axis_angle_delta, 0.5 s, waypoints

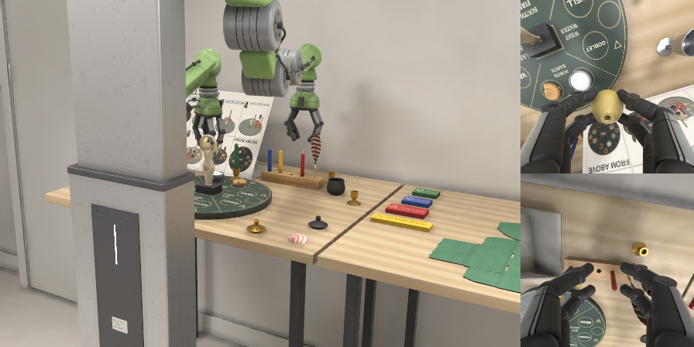R 654 -57 150, -2 -1 -100, 16 -99 0, 37, tips 19 -26 147, 18 27 147, -18 27 146, -18 -27 147. L 472 194 133, 1 1 -100, 37 93 1, 25, tips 19 20 145, 18 -21 145, -18 -20 145, -18 21 145. Base. Camera -1116 -900 563, 84 48 -27, 50 -87 1

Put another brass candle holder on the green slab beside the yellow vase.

right position: 1.1 -8.9 -7.2; rotation: 0.02 -0.07 -1.00 18.8; gripper: 3.8; thumb: 0.0 0.0 0.0; index: 0.0 0.0 0.0; middle: 0.0 0.0 0.0; ring: 0.0 0.0 0.0
left position: -6.4 -14.0 -0.6; rotation: -0.15 0.12 -0.98 5.7; gripper: 1.0; thumb: -0.1 -1.4 -0.5; index: 0.0 2.1 -0.8; middle: 0.0 1.9 -0.8; ring: 0.0 -2.1 -0.8
base: 0.0 0.0 0.0
